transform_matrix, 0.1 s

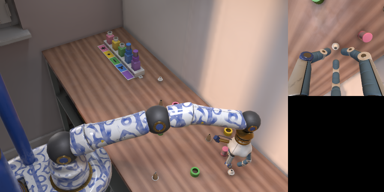R 648 -274 83, 0 1 -100, 99 17 0, 29, tips 0 -23 147, 19 11 146, -20 11 146. Base. Camera -38 -673 1110, 39 62 -69, 85 -53 1
matrix: -0.168 0.986 -0.002 0.648 0.986 0.169 0.013 -0.274 0.013 0.000 -1.000 0.083; gripper: 0.029; thumb: 0.000 -0.023 0.147; index: 0.019 0.011 0.146; middle: -0.020 0.011 0.146
base: 0.000 0.000 0.000

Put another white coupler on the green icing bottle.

matrix: -0.168 0.986 -0.002 0.647 0.986 0.168 0.013 -0.275 0.013 0.000 -1.000 0.080; gripper: 0.030; index: 0.020 0.012 0.146; middle: -0.020 0.011 0.147
